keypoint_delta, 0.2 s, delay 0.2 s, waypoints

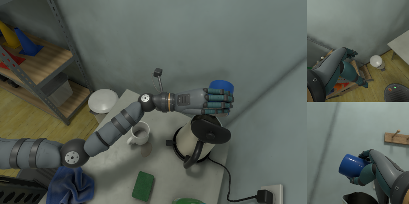R 229 385 269, 92 36 14, 39 -85 -35, 70, tips 15 6 124, 21 91 125, 4 92 125, -12 92 122, -27 92 108. L -456 206 386, 0 100 0, -44 0 -90, 96, tips 15 12 123, 21 -106 124, 4 -106 125, -13 -107 122, -28 -104 102. Camera 707, 6 84 55, 100 -7 0

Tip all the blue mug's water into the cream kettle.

R502502514486517462490539521t502547488i499474498m500485498r500494500l500497501 L500500500500500500500500500
